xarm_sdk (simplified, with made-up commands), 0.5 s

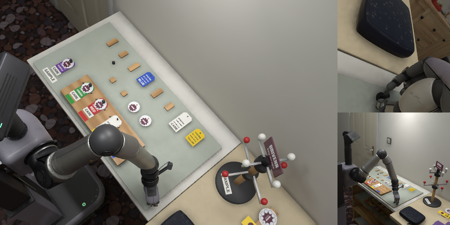R 306 -424 29, 0 0 -100, -51 -86 0, 8, tips 13 25 104, 13 55 105, 5 36 61, -8 34 55. Base. Camera 109 -529 1314, 35 25 -90, 76 -64 11
arm.set_servo_cartesian([306.2, -424.1, 29.2, -180.0, -0.2, -30.6])
arm.set_gripper_position(87)
arm.move_thumb(12.8, 25.1, 104.3)
arm.move_index(13.1, 55.4, 105.2)
arm.move_middle(5.1, 36.4, 61.3)
arm.move_ring(-8.5, 33.7, 54.5)
base.move(0.0, 0.0, 0.0)

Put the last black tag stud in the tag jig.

arm.set_servo_cartesian([306.4, -424.4, 29.0, -180.0, -0.2, -30.6])
arm.set_gripper_position(23)
arm.move_thumb(12.8, 29.3, 104.4)
arm.move_index(13.1, 49.2, 105.3)
arm.move_middle(5.1, 36.4, 63.0)
arm.move_ring(-8.5, 33.7, 56.2)
base.move(0.0, 0.2, 0.0)
